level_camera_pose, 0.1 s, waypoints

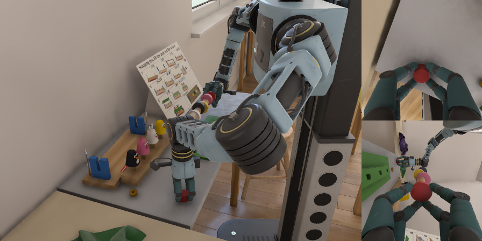R 101 490 1122, -33 -16 -93, 11 -99 14, 28, tips 19 -23 130, 19 21 130, -19 5 130, -19 -4 131. L -10 611 684, 0 100 0, -14 0 99, 15, tips 18 16 131, 19 -15 131, -19 -16 131, -19 16 131. Base. Camera 631, -1 47 88, 100 3 0
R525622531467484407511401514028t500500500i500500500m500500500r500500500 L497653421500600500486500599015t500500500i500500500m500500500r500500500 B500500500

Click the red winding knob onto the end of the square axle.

R525622530466483408511402514013t499533483i510452461m500457456r500544453 L497653421501600501485500599000t500492497i500512495m500511495r500489495
